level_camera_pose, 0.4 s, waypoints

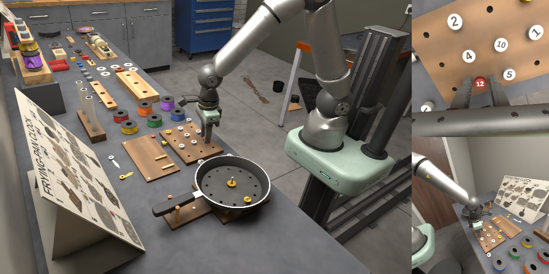R 33 571 820, -1 100 0, -32 0 95, 29. Camera 600, 3 57 82, 100 -6 0
R508643455499600500468500595029

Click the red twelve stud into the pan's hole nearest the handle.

R508643455499600500468500595000
